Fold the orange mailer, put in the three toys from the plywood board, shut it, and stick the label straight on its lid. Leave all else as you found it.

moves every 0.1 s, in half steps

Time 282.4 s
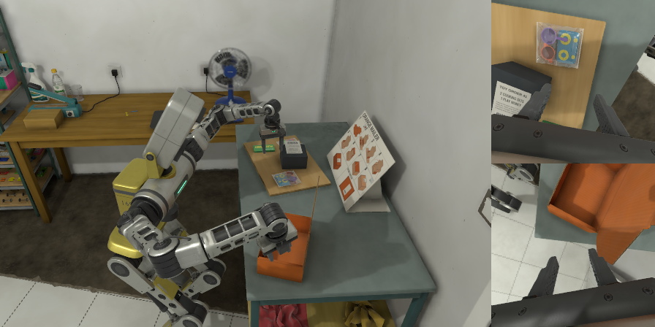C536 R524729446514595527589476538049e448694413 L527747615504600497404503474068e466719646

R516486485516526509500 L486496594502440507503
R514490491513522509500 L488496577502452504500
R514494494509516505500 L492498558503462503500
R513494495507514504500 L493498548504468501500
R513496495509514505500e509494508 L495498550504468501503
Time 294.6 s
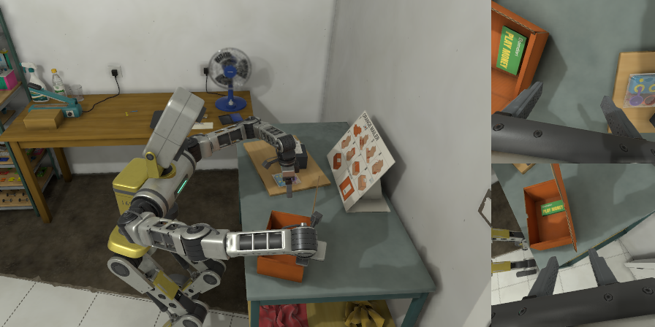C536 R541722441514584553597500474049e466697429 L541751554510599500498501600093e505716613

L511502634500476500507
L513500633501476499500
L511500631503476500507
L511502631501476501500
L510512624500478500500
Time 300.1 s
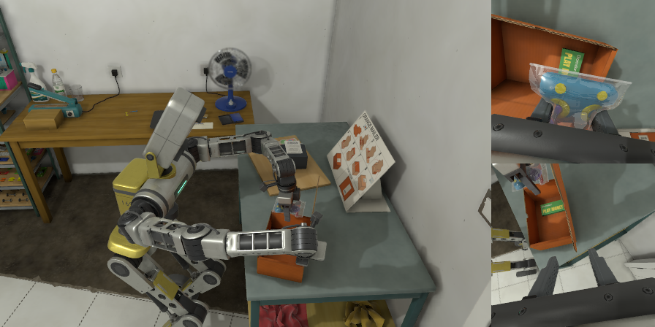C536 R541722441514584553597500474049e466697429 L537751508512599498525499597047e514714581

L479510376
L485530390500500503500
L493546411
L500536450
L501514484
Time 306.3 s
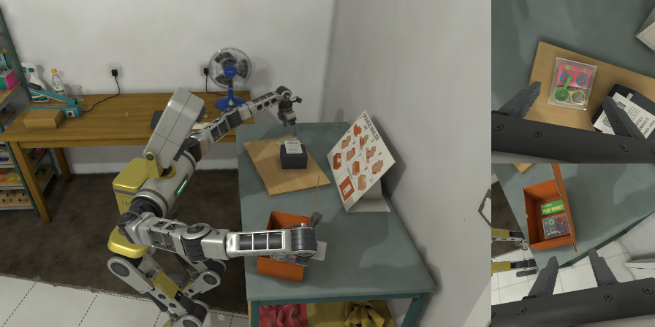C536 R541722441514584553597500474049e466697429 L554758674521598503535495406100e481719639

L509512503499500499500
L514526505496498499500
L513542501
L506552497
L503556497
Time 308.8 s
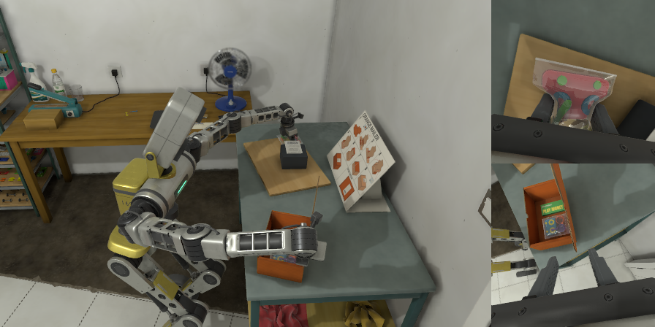C536 R541722441514584553597500474049e466697429 L557779674519598508535500406047e481725638

hold
L500500500500500500497
hold
L500500500500500500497
hold
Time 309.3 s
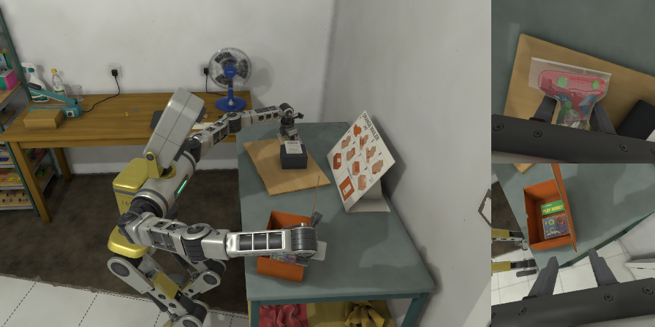C536 R541722441514584553597500474049e466697429 L557779674519598508535500406043e481725638

L500500500500500500497
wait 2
L497482503500500500497
L490460510
L470428521
L454406526500504500500
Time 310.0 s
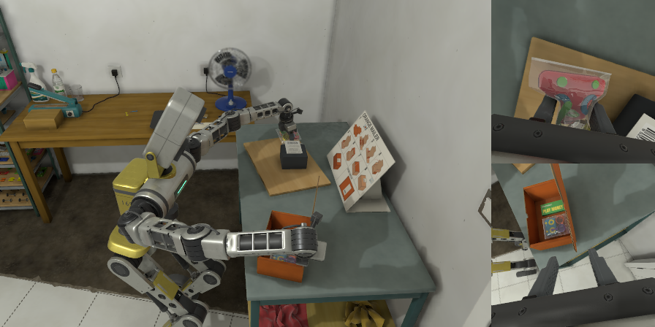C536 R541722441514584553597500474049e466697429 L554770676519598508535500406043e479722640

L460402517504522501500
L476414499510542504500
L489434476511554505500
L494452456513560507500
L495474435512562508500
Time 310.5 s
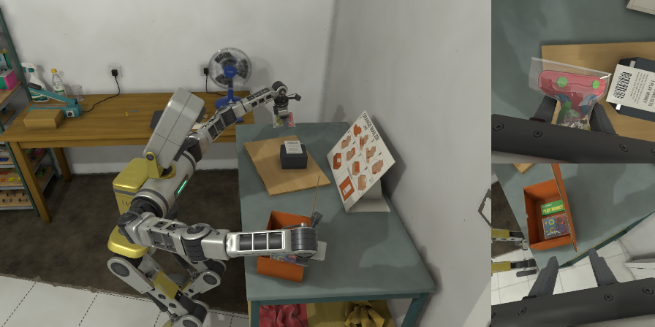C536 R541722441514584553597500474049e466697429 L548749673519598508497509400043e474719643

L495492421512560508500
L494500415510560510500
L494502415510560510500
L494502412510562510497
L494502412509562508497
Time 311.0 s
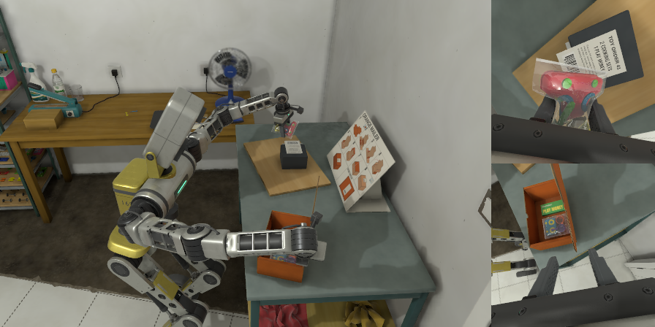C536 R541722441514584553597500474049e466697429 L546748650516598509442517420042e470720644

L494500412507562510500
L493500414507562510500
L494500412506562508500
L494500412506560508500
L496500414506560508500e521492487
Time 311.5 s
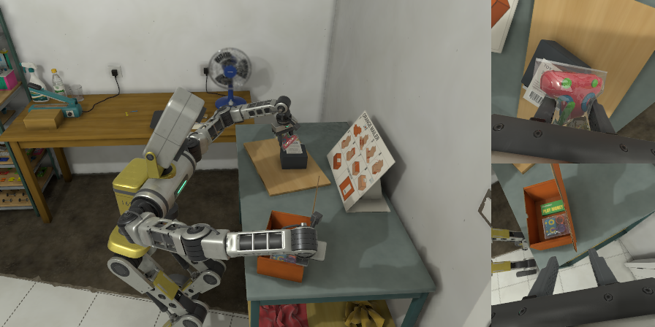C536 R541722441514584553597500474049e466697429 L545748627513599508407515467042e473720643

L494502415504562507500
L493500414504562507500
L494502412504562507500
L494500412503562506500
L493500414503562506500
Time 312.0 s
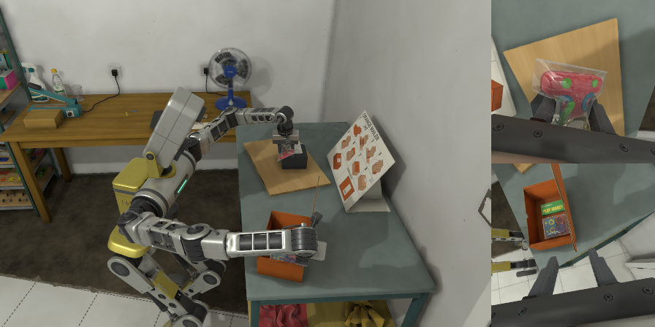C536 R541723441514584553597500474049e466697428 L543749603511599506404509526042e481718638

L494500412503562506500
L496500414503562506500e537490469
L496500414502562504500e536486468
L496498414501562501500e537490463
Re501500501 L494500412503562503500
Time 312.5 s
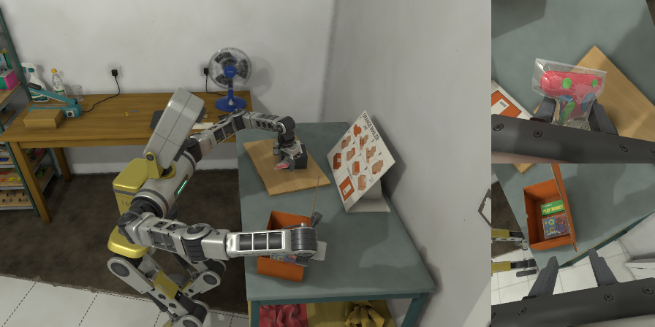C536 R541722441514584553596500474049e467697429 L542749579509600503434504575042e492716629

L494500412503562503500
L494500412501562501500
L496502414500562500500
L496500414501562499500
L494500412503562500500
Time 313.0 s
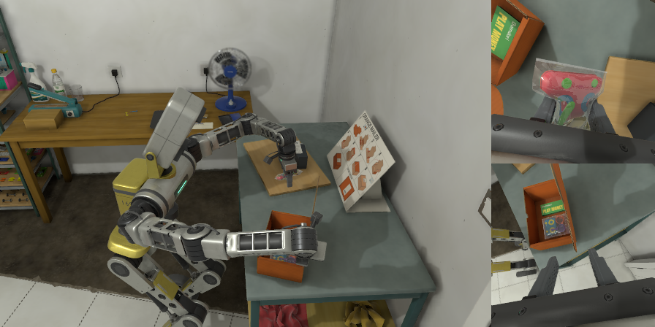C536 R541722441514584553596500474049e466697429 L541749555509600500488502599042e502715616

L493500408503560500500
L491502401501552499500
L486504389501532499500
L482506376501514501500
L477506372
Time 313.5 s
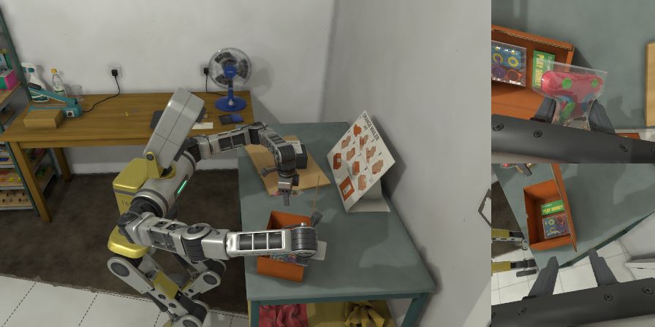C536 R541722441514584553597500474049e466697429 L538750526508600498526499597042e512713594

L476506373500500503500
L479506373500498503500
L480510375500498503500
L485530390500500503500
L493546411
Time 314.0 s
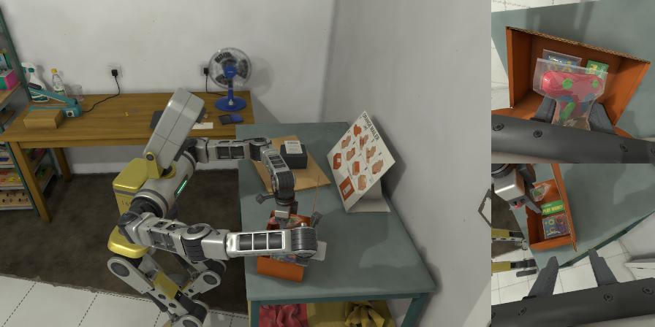C536 R541722441514584553597500474049e466697429 L532753493505600500526499597042e512713562

L498536449
hold
hold
hold
hold
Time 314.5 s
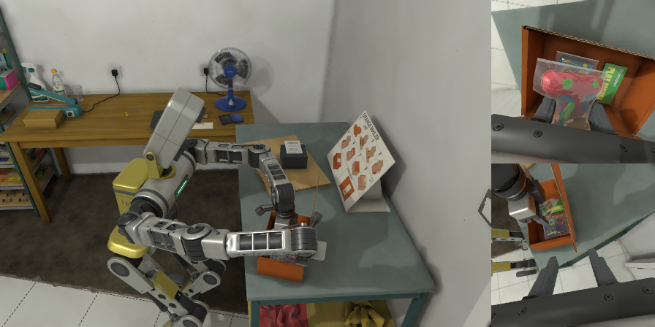C536 R541722441514584553597500474049e466697429 L532758487505600499526499597042e511715556

hold
L503528500499500501500
L506558500
L507572498
L506566500
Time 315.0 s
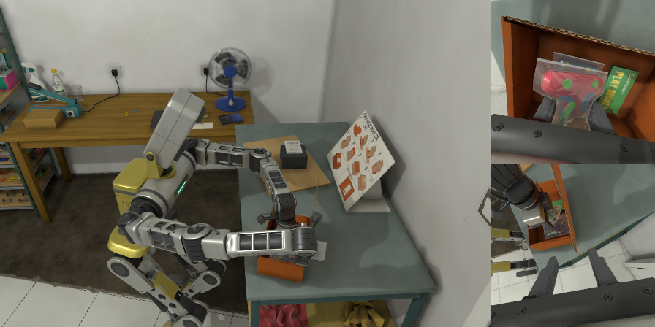C536 R541722441514584553597500474049e466697429 L533770486505600499526500597042e511720556

L503550500
L500534500500498500540
L500516500500498500540
L500506500500500500540
L500500500500500500518
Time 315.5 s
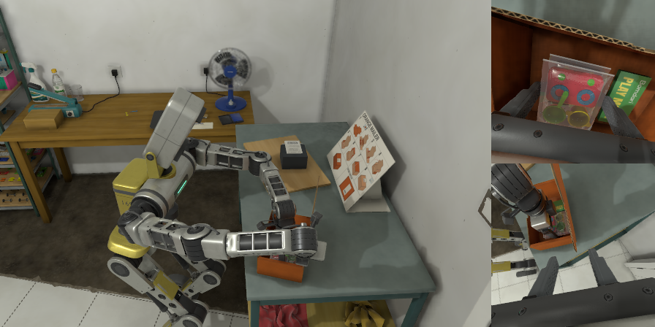C536 R541722441514584553597500474049e466697429 L533776486505600499525500597100e511724557

hold
hold
L499446501
L496394504499500501496
L498376517497494500500
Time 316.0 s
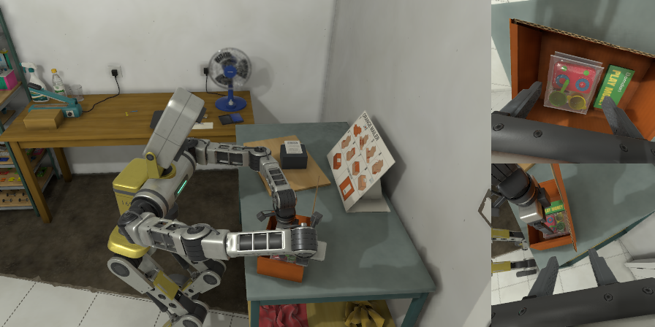C536 R541722441514584553597500474049e466697429 L533761487504600498525501597096e511718557

L504392537496486502488
L514418567490474502500
L522444597486462503488
L525460611485456505500
L526462612485454505488
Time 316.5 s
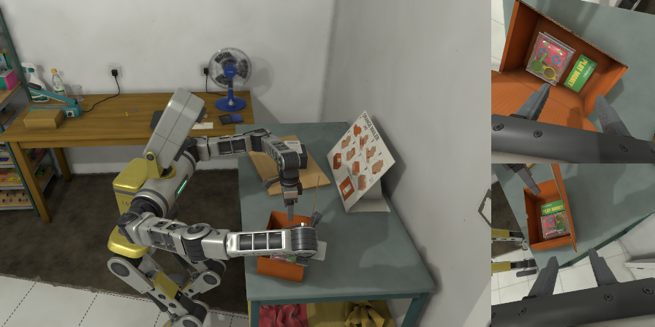C536 R541722441514584553597500474049e466697429 L537743510504599488493512599061e513711578

L526462612485454505500
L528462611483454506491
L532464601482454510500
L538466585482452516500
L544470555484452523500
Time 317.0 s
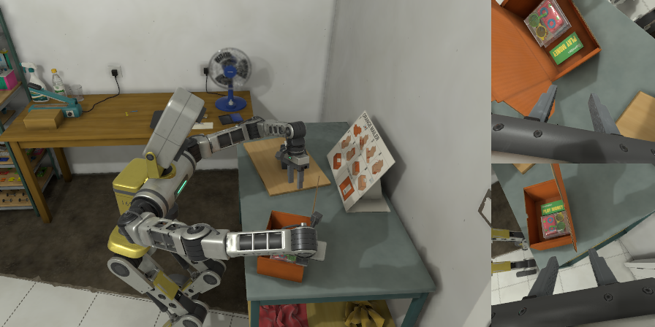C536 R541722441514584553597500474049e466697429 L546733536503596473450525583051e508712604

L548474531483452530500
L550478517481454535500
L553480514483454536500
L553480511483454536500
L551478510483456533500
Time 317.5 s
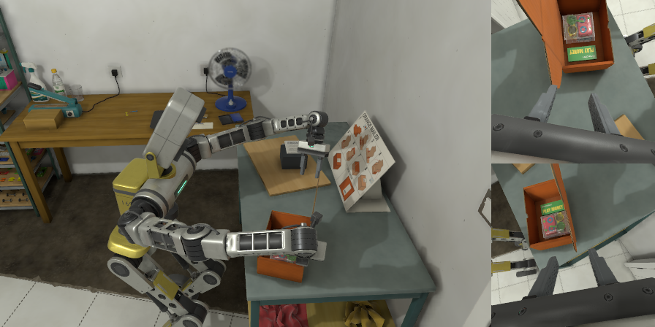C536 R541722441514584553596500474049e466697429 L560727541488588455414513549051e510710599

L551478510481456532500
L551480510483458530500
L534488507489472520500
L514496502
hold
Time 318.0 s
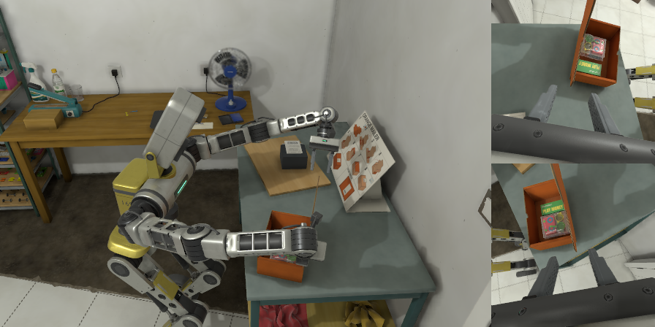C536 R541722441514584553596500474049e466697429 L568723543485581443403499525051e511706588

hold
L501500501500500500500
hold
R503510503503500500496 L498510493500500500494
R505538510507500501500 L491534475501498501500
R509562520508500500483 L489556459501498501485
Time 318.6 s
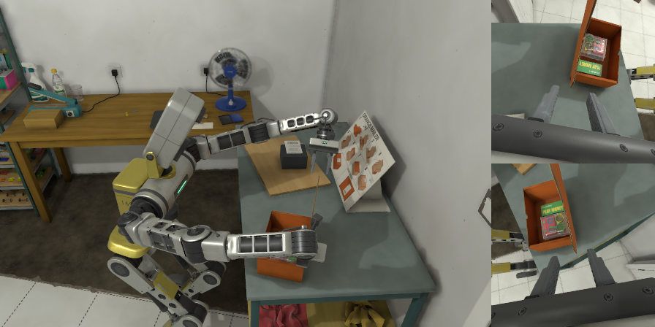C536 R542726442514582555597501474045e466699427 L568726541485581443403499525045e512709590

R512572534 L487568452
R511562541503502500490 L487562455500500500490
R508542532 L490544469
R503524517500500500500 L495524485
R502510507 L497510494
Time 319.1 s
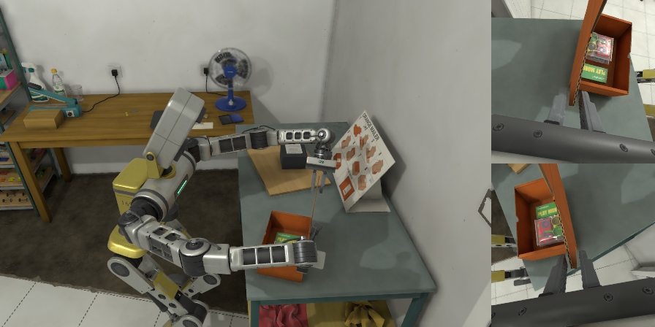C536 R544740450514581557596502473021e465705423 L565740531485581443403499524020e512718593

L499502499
hold
R500500500500500500480 L500498500499500501480
L500500500
L500500500500500500500
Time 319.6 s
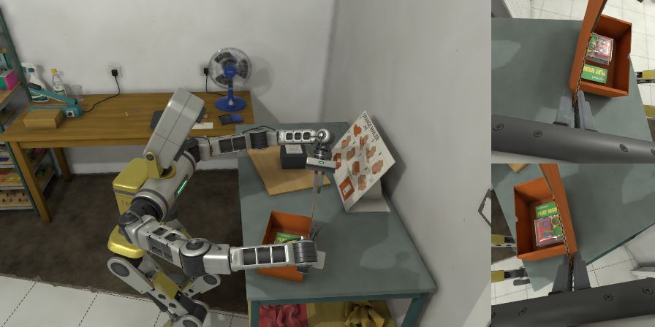C536 R544740450514581557596502474002e465705423 L565740531484581443403498524002e512718593

hold
hold
hold
R492500503499522499500 L492502500501478499500
R482500508499544499500 L480502501503456500500
R476502511499552499500e425472443 L472504501503446500500
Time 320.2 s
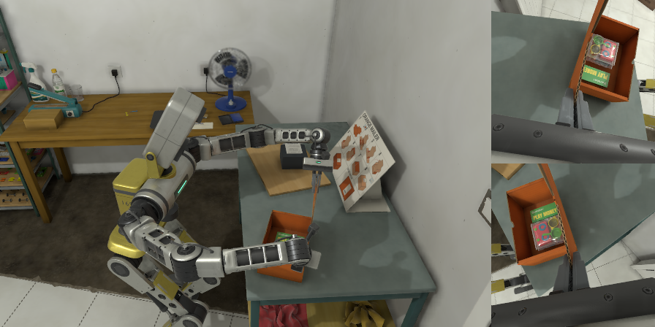C536 R542740451523581554591501459002e458704416 L563740531494581441400499508002e510720601

R476504516497560500500e428458460 L469506498501438499500
R474504522499572499500e430448473 L464508494501430499500
R474506528500574500500e445440492 L464508488501426499500
R480506530499572501500 L468508484501428501500
R484504532500570503500 L474506481502430504500
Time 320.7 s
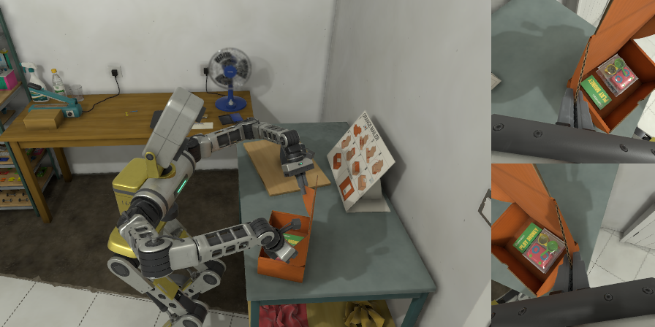C536 R535740456552580528548499413002e442689411 L554740529532580450415500447002e503719616

R490504531500568503500 L477506478502432504500
R494504533500566503500 L481506474503434503500e523472455
R497506533500568503500 L482508472501434501500e526472443
R498508534500568500500e541456582 L483510471499432499500e529476428
R495512531498562490500e544488555 L482514475495440490500
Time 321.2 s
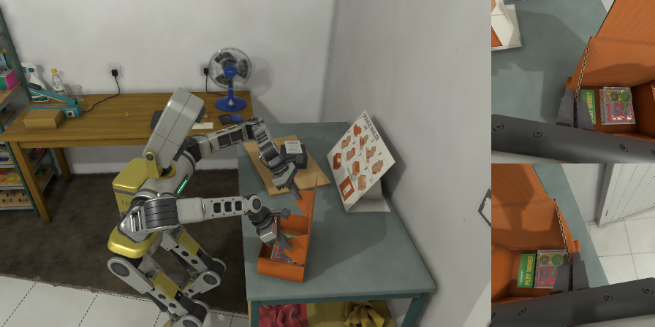C536 R533740465560579492487500401002e446670430 L548740523557579478464500407002e508713604

R484524520494538475500e532508522 L476524488491464475500
R472534512490514461500e523522496 L470534502489486459500
R468540508487502455500e533544479 L469542510489498454500
R473538508489500459500e542552482 L475538509490502458500
R486522506494500478500 L486524506495502479500
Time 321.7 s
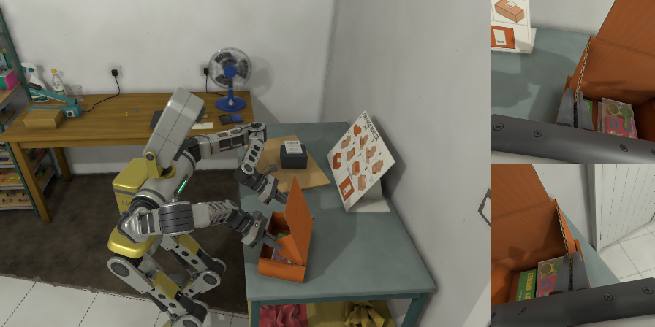C536 R527748469583550476472502404002e454678430 L540747522584550480478498402002e509719604

L497510503498500496500
hold
hold
R501504501500500503512
hold
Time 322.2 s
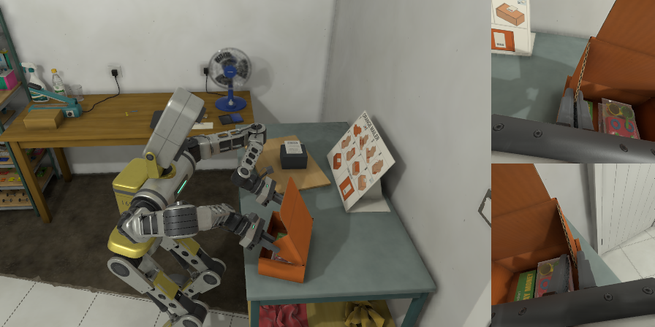C536 R526749469584548476472502404015e456679430 L540748522586547479478498403002e509720604

hold
hold
R489490500500498506500e485498486
R452466502501494520500e449486463
R429444497495486531512
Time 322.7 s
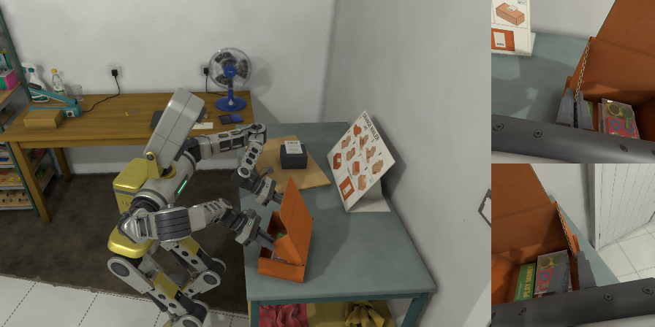C536 R520744469580556478475499403015e451678427 L540748522586547479478498403002e509720604

R444438475484476537500e396456465
R472442454476468540508e401468471
R493446452474462539500e430496467
R507452460476458538500e470530461
R516458466474454539507e503540467
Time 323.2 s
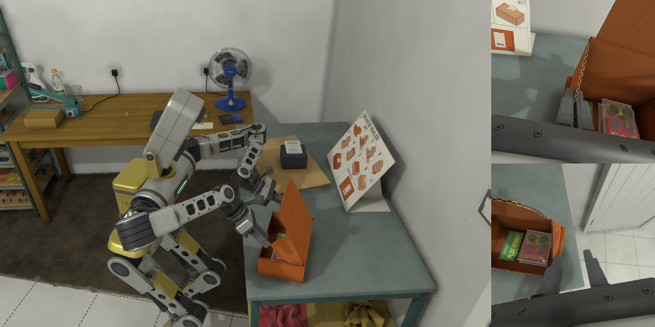C536 R515729459562578487512475404041e430674416 L540748522586547479478498403002e509720604

R524462468474448542500e521524487
R532462472476442540506
R535462475476440540500
R538460480477438539506
R544460494479436537500
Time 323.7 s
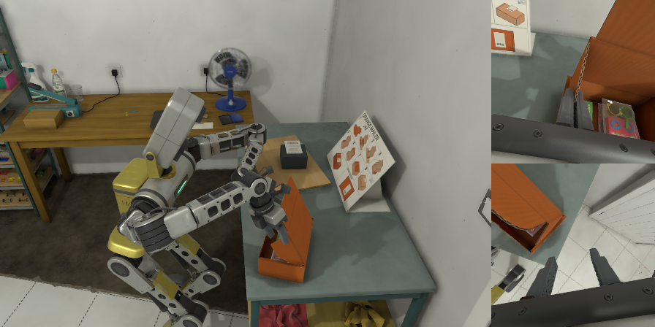C536 R524718452533594495569472433053e441677419 L540748522586547479478498403002e509720604

R551464510483438533506
R556468531487442529500
R557472548489446523500
R551482575495460514500
R544490599499480507500
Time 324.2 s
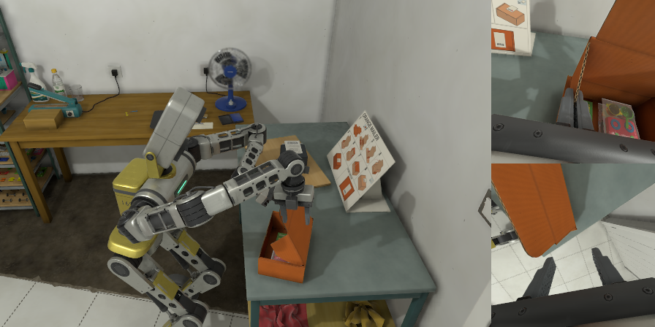C536 R538712466514599497596486474059e464679443 L540748522586547479478498403002e509720604

R539496613499492501500
R532498612
R519500573
hold
R503500500
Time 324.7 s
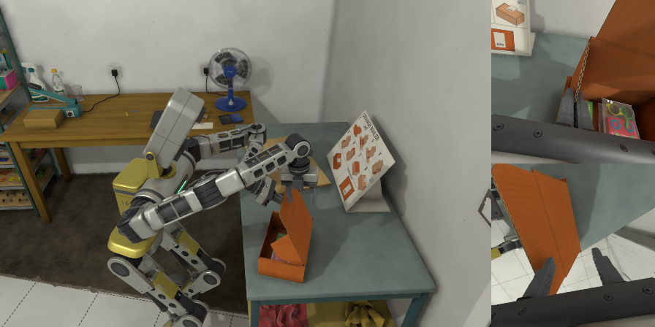C536 R543711485513599497596486476059e472683465 L540748522586547479478498403002e509720604

hold
hold
hold
hold
R501498499
hold
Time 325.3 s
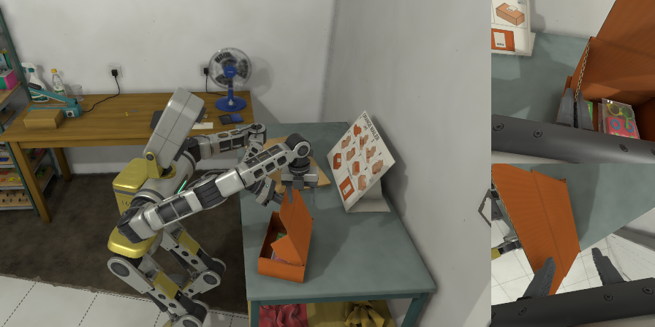C536 R543711485514599497596486476059e472683465 L540748522586547479478498403002e509720604

hold
hold
R480516506500502503507
R459530511500502506500
R454540511503500508500e480486445
R461548510505500513500
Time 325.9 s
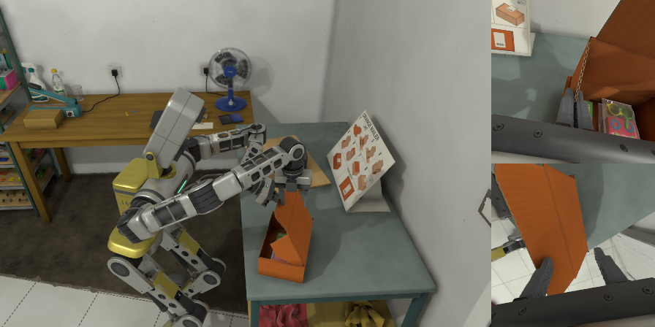C536 R537716487511599497596489475065e469680456 L540748522586547479477498403002e509720604

R472558507503500517500
R482566505505500518500
R494564500503500517500
R504560498503500514495 L503502500502498504500
R513554495502500510500
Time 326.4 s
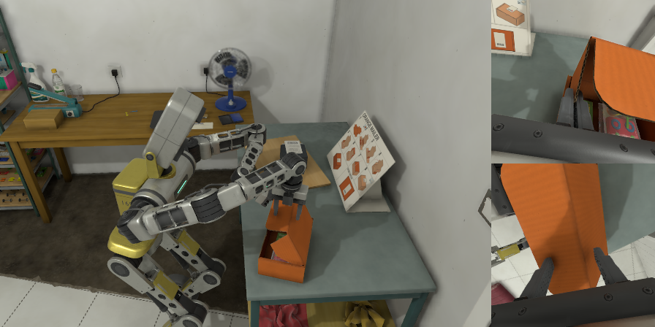C536 R532731488496600501597505474061e472686453 L540748522586547480478498403002e509720604

R520548494500500503500
R525540494494500483500 L501504501
R527532492490500466477
R521524495492500473500
R514520497497500489500
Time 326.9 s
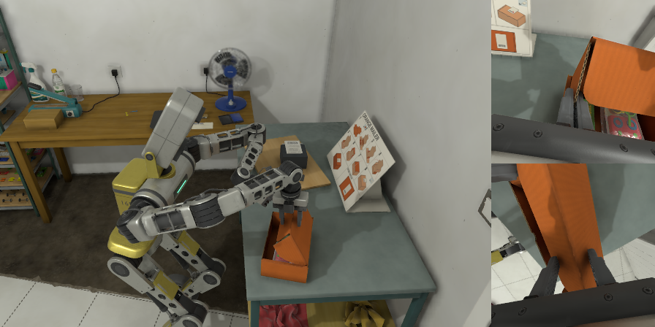C536 R537737486510600498596490475041e471687449 L540749523586547480478500402002e509720604

hold
hold
hold
R503510500500502503500 L507500498499504504500
R504504501500506503500 L513500498499506504500
